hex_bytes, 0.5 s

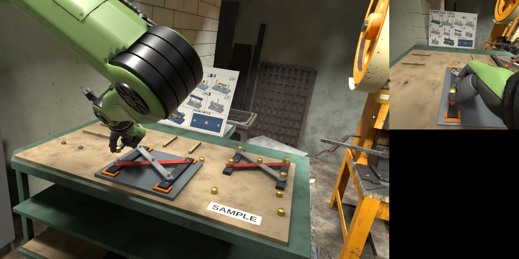R -180 337 738, -38 88 28, 58 -1 81, 5, tips 16 32 124, 16 60 125, 6 45 62, -10 43 56. Base. Camera 427, 3 34 94, 99 -10 0

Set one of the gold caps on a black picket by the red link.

7AE7F28448248337CCFFF800800800800800800800800800800800800800800800
